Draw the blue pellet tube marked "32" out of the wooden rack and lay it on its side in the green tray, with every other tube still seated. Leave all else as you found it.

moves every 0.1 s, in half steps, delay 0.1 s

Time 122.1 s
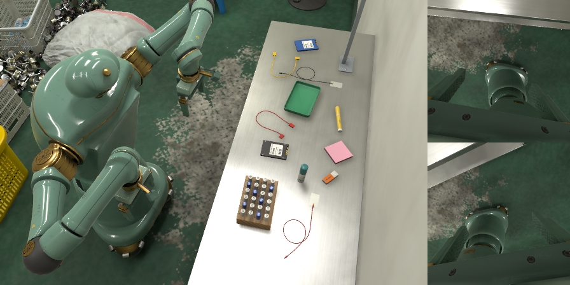C556 R434756368501600500459500409110e385723318 L471749458501600500459500409110e480704529

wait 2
L499498502 B502501502
B504503504
L502500501 B507505506
R499498502 B509506508
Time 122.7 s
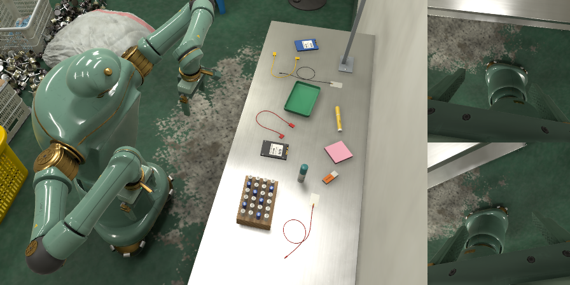C556 R436756369501600500460500408110e387723318 L472749459501600500459500409110e480704530

L500500500 B510507509
B512508511
B514509513
B515511514
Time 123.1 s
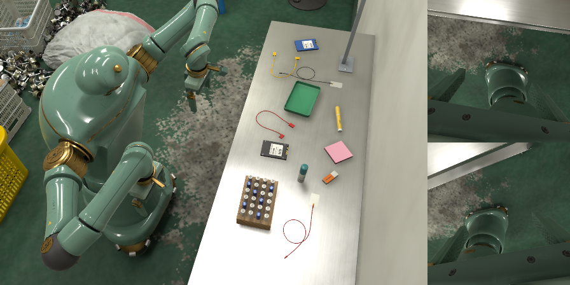C556 R444756372501600500463500407110e396723320 L477749464501600500462500407110e484704535

B517512516
B519513517
B520514518
B521515519
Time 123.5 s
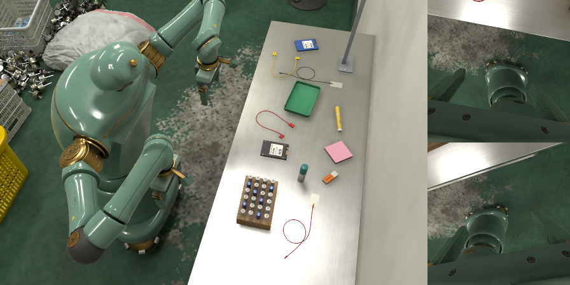C556 R458756378501600500467500406110e411723324 L486749471501600500467500406110e489704542

B521515520
B522515520
B523516521
B523516521
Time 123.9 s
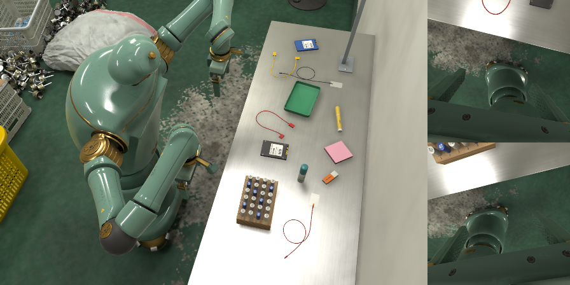C556 R474756386501600500473500404110e431723329 L497749481501600500472500404110e495704552

B523516521
B523516521
B523516521
B522516521
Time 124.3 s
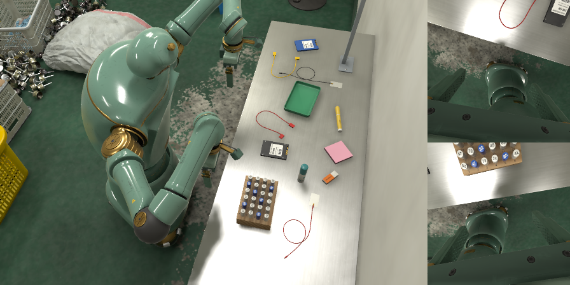C556 R490756396501600500479500402110e451723336 L507749492501600500479500402110e501704562

B521515520
B521514519
B520514518
B518513517
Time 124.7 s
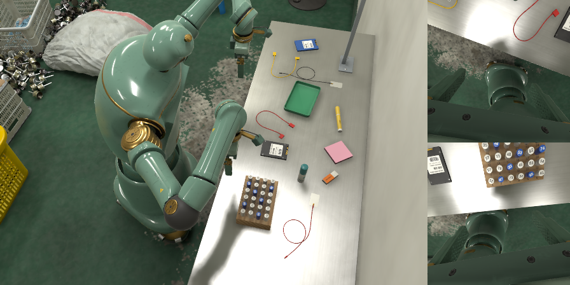C556 R505756406501600500485500401110e469723344 L516749503501600500485500401110e505704573

B517512516
B516511514
B514509512
B512508511
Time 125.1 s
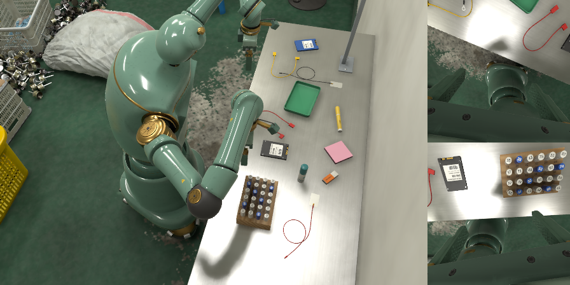C556 R516756415501600500489500401110e484723351 L523749512501600500489500401110e509704582

B510507510
B508506508
B506504506
B505503504
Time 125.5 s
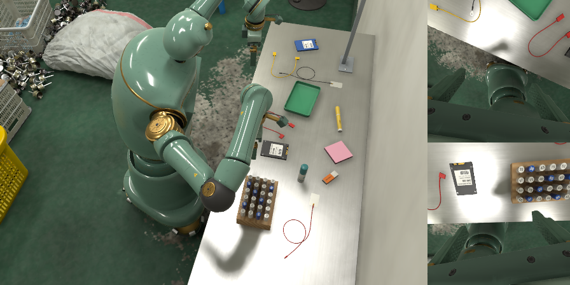C556 R522756420501600500492500400110e492723356 L526749517501600500492500400110e511704587

hold
hold
hold
hold
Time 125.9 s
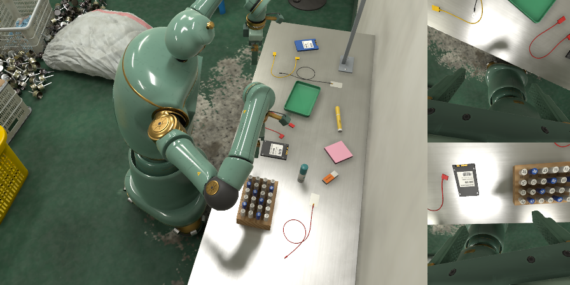C556 R523756421501600500493500400110e494723357 L527749518501600500492500400110e511704588

hold
R499502492503506505500
R496506480506514511480
R495512469510522516500
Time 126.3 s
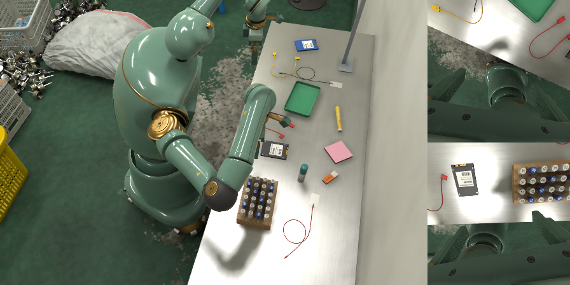C556 R523756420498600502489502401110e494723357 L527749518501600500492500400110e511704588

R496516465513528522464
R497520458516532524500
R495524454516536527479
R495526451516538530500
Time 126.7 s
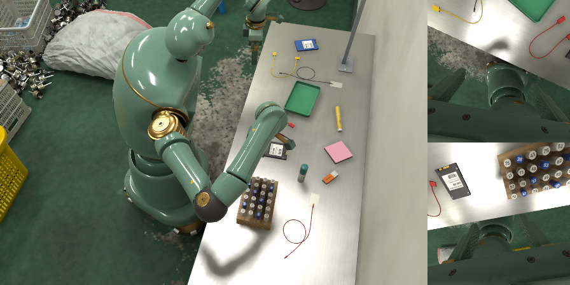C556 R522760411484598514468508406054e487729352 L527749518501600500492500400110e511704588

R495528454518540531479
R497530455519540530500
R498530456518538529500
R499532459518538529500
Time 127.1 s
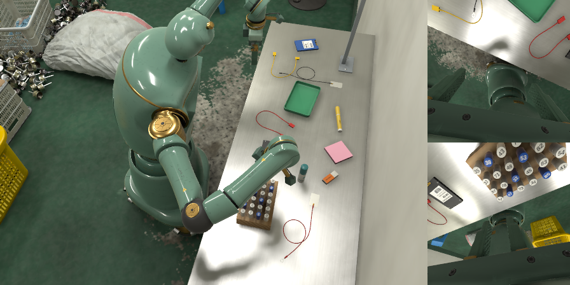C556 R522767401469588535439510421027e479736347 L527749518501600500492500400110e511704588

R499536462518538529500
R499534467515534526500
R500528473513528522500
R500522482510522516500
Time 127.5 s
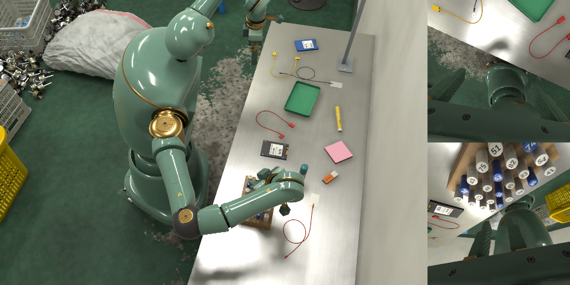C556 R522774393464576554420504441027e472741345 L527749518501600500492500400110e511704588

R501516487506516511500
R500508494
R498502499499502502500
hold
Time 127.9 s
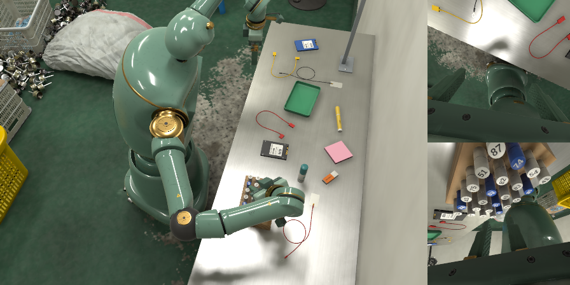C556 R522777391464571561414500449027e470742344 L527749518501600500492500400110e511704588

R499498502500500500500
hold
R500500500
R500504500
R497510500
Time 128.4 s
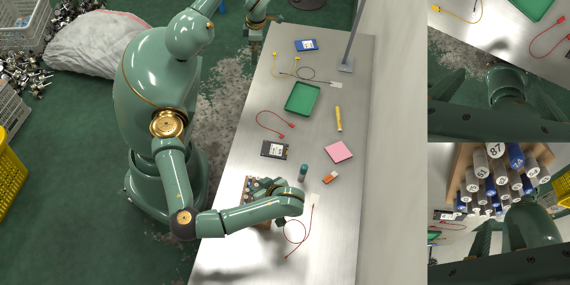C556 R522778391464571561414500449027e470742344 L527749518501600500492500400110e511704588

R497516500
R497520500
R497522500
R497520500
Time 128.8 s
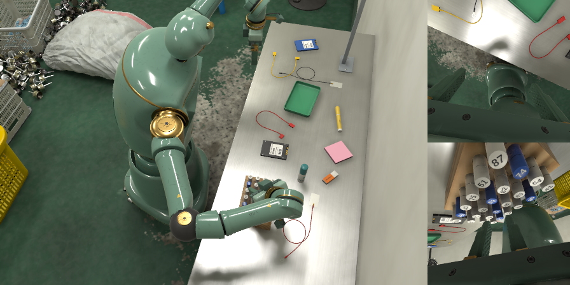C556 R522781391464571561414500449027e470743344 L527749518501600500492500400110e511704588

R500518500
R500514500
R500510500
R499506502
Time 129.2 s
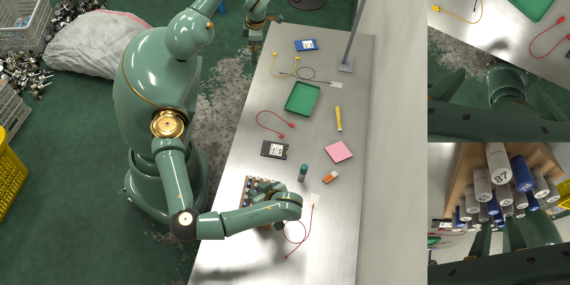C556 R522785391464571561414500449027e470744344 L527749518501600500492500400110e511704588

hold
R498500499
hold
hold
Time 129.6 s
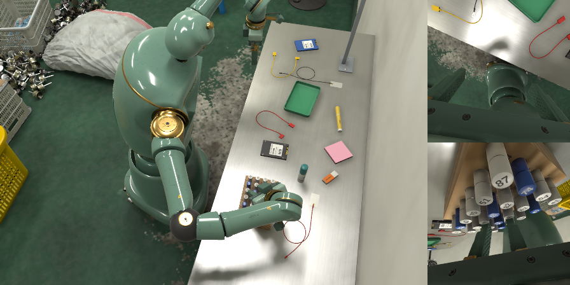C556 R522786391464571561414500449027e470744344 L527749518501600500492500400110e511704588

R499500502500500500481
hold
hold
hold
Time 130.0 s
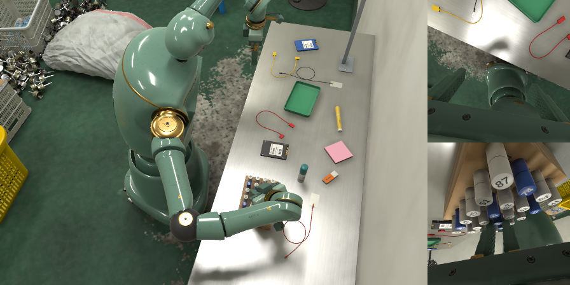C556 R522786391464571561414500449014e470744344 L527749518501600500492500400110e511704588

R500496500
R500488500
R497478500
R497466500
R500456500
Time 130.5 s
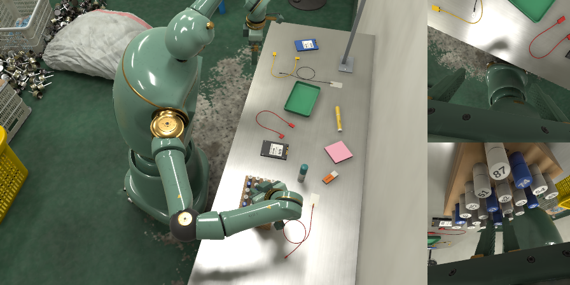C556 R522783391464571561414500449014e470744344 L527749518501600500492500400110e511704588

R500446500
R500438500
R499440502
R499450502
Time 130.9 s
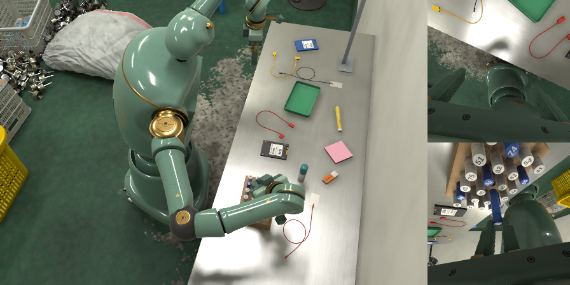C556 R522771391464571561414500449014e470741344 L527749518501600500492500400110e511704588

R499470502
hold
hold
hold
R507500514500494494500
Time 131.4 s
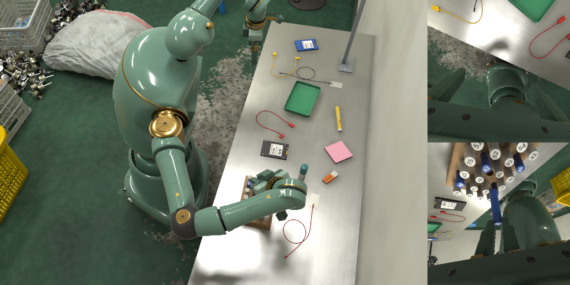C556 R522766391464571561414500449014e471740344 L527749518501600500492500400110e511704588

R513498530499488486500
R522498548497480479500
R530498560498476475500e543492514
R536498574498472469500e552490519
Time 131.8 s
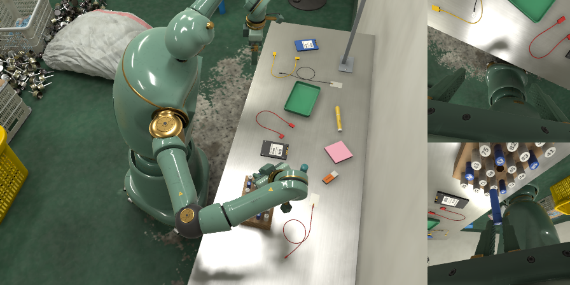C556 R525766397465575557419507442014e475740345 L527749518501600500492500400110e511704588

R541496581496468465500
R543498585496466462500
R544498586497466460500
R544500586499466462500
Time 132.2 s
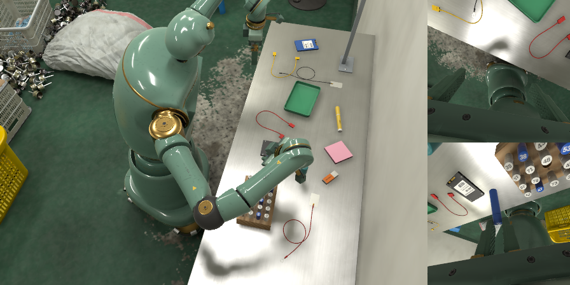C556 R533766414472584547439522424014e488738351 L527749518501600500492500400110e511704588

R544500589499466462500
R546500590498466463500
R546502588496466462500
R546504588497466460500
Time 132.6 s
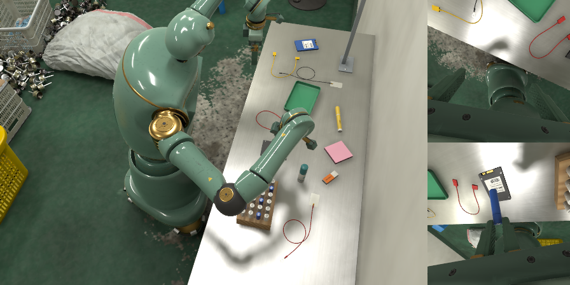C556 R543766433485591540468533411014e502736361 L527749518501600500492500400110e511704588

R546506588499464462500
R547508589499464462500
R549510590497466460500
R547512589497466460500
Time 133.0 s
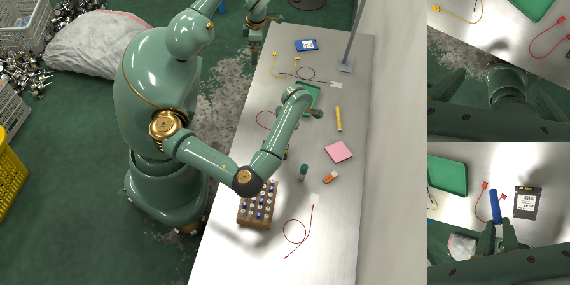C556 R553767452500594535502535406014e514735373 L527749518501600500492500400110e511704588

R544514589497466460500
R546518588497466460500
R546522588496466462500
R544528586499466462500
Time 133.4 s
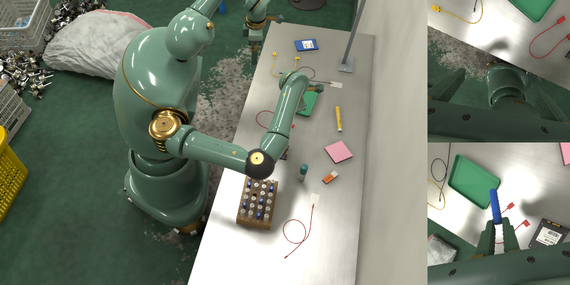C556 R562771471517592535535528410014e522735387 L527749518501600500492500400110e511704588

R542536582499466462500
R539548577497464460500
R535558570498466463500
R526562552499474470500e508530533
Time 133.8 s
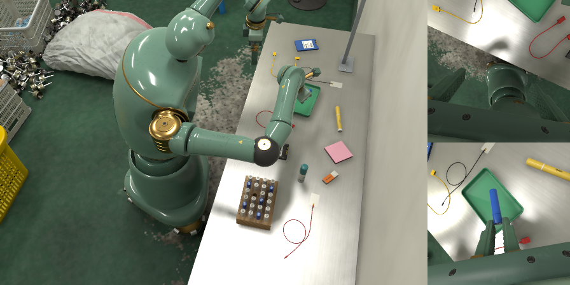C556 R572779489532586539562512423014e527739400 L527749518501600500492500400110e511704588

R518562534500482479500e503516521
R511556518499490489500e502506513
R503546508
R503526500
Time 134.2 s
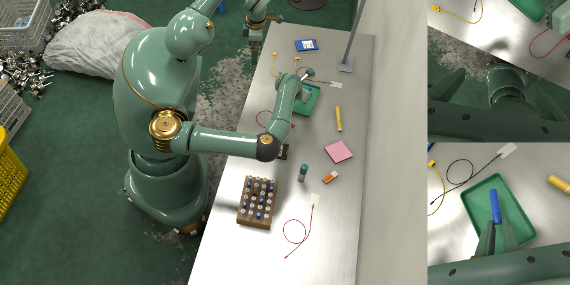C556 R576792498539581544574500433014e529743406 L527749518501600500492500400110e511704588

hold
hold
hold
R499504502
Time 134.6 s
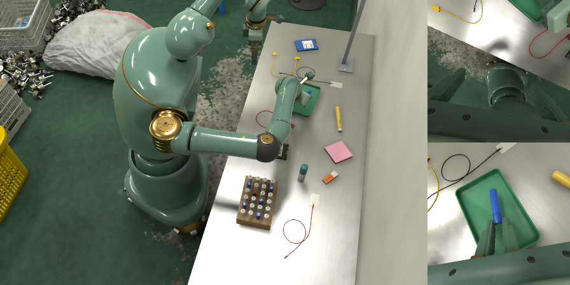C556 R576795498539581544574500433014e529744406 L527749518501600500492500400110e511704588

R499510507
R499514507
R499516507
R500514503
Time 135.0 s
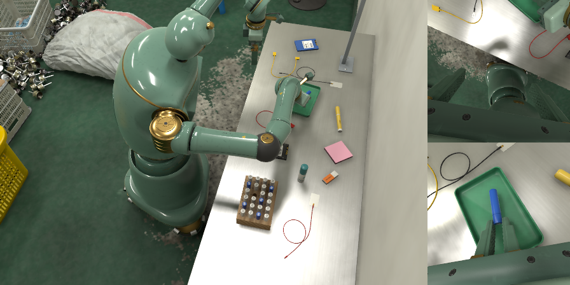C556 R576797499539581543574500433014e529746407 L527749518501600500492500400110e511704588

R500512500
R498508499
R498506499
hold
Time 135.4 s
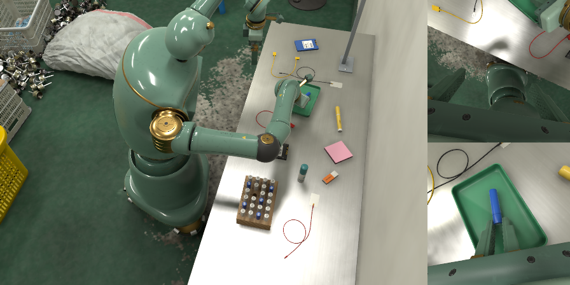C556 R576800499539581544574500433014e529747407 L527749518501600500492500400110e511704588

hold
hold
R499500502498500499510
hold
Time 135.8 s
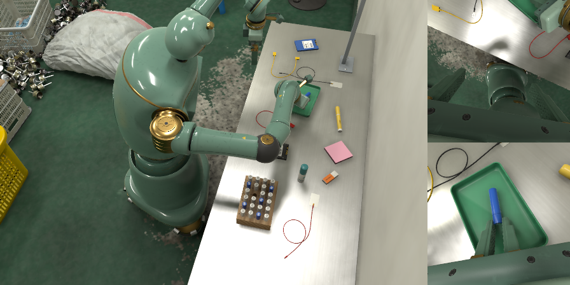C556 R576800499539581544574500433014e529748407 L527749518501600500492500400110e511704588

R500498500500500500500
hold
R498490499
R497478500
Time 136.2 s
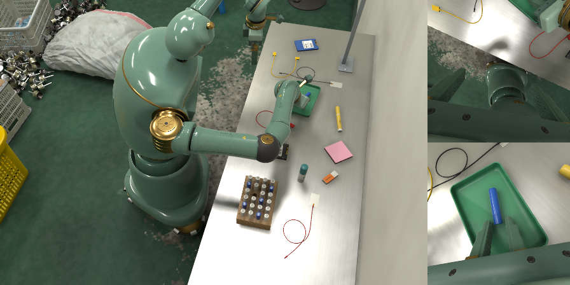C556 R576800499540581544574500433024e529748408 L527749518501600500492500400110e511704588

R497460497
R492442493
R488426487
R480416480
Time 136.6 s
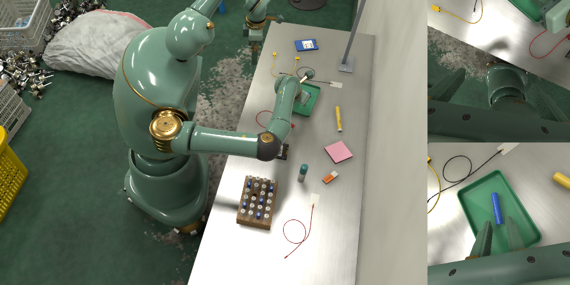C556 R576793498540581544574500433024e529743406 L527749518501600500492500400110e511704588

R477424477
R479442479
R486466485
R495484493
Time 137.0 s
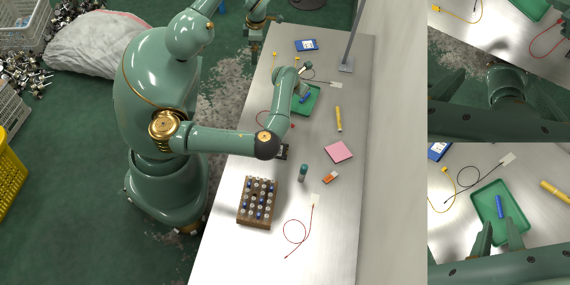C556 R572777494540581544574500433024e527733401 L527749518501600500492500400110e511704588

R498496499
hold
hold
hold
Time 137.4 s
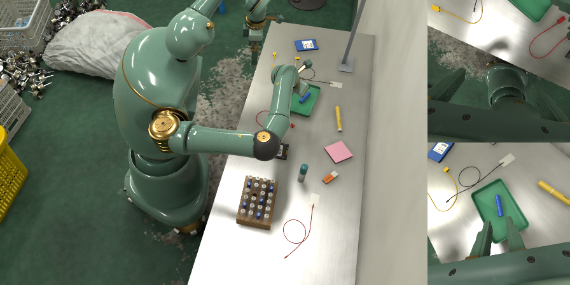C556 R571776493540581544574500433024e527732400 L527749518501600500492500400110e511704588

hold
hold
hold
hold
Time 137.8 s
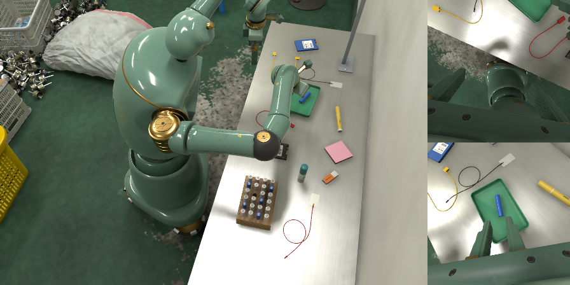C556 R571776493540581544574500433024e527732400 L527749518501600500492500400110e511704588

hold
hold
hold
hold
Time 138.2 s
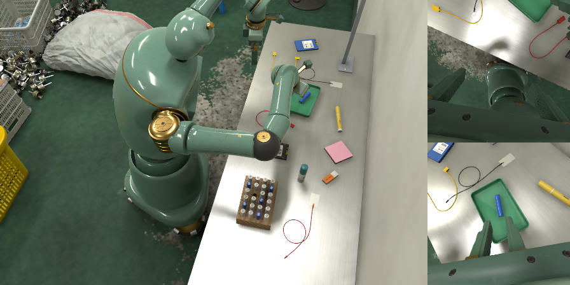C556 R571776493540581544574500433024e527732400 L527749518501600500492500400110e511704588

done
